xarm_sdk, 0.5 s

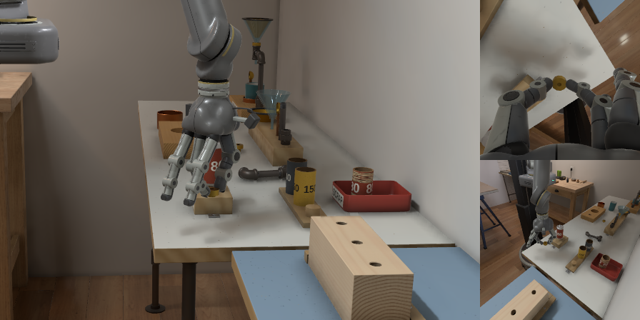R 434 -392 909, 1 0 -100, -80 -61 -1, 24, tips 0 -26 176, 30 104 172, 0 21 178, -30 98 175. Camera 56 -1859 1330, 28 93 -24, 96 -28 3
arm.set_servo_cartesian([434.3, -391.5, 908.7, -179.7, -0.5, -52.7])
arm.set_gripper_position(133)
arm.move_thumb(0.0, -25.8, 175.6)
arm.move_index(30.3, 103.7, 172.3)
arm.move_middle(0.0, 21.3, 177.6)
arm.move_ring(-30.3, 98.4, 175.2)

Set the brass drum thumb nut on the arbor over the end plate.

arm.set_servo_cartesian([441.3, -364.3, 955.3, -179.8, 0.2, -0.9])
arm.set_gripper_position(51)
arm.move_thumb(0.0, -17.2, 172.9)
arm.move_index(30.3, 94.0, 175.8)
arm.move_middle(0.0, 9.0, 173.7)
arm.move_ring(-30.3, 97.8, 175.5)
